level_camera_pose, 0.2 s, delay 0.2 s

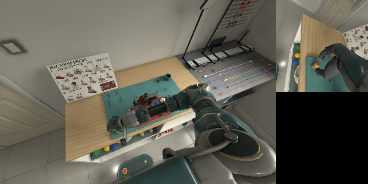R -136 686 182, 0 100 0, -99 0 15, 33, tips 15 23 124, 24 71 125, 7 71 125, -10 41 66, -21 39 59. Base. Camera 764, 0 82 57, 100 0 0
R466671296500600500401500515033t500500500i500500500m500500500r500500500l500500500 B500500500

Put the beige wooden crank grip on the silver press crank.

R466676296500600500401500515029t500501500i500498500m500498500
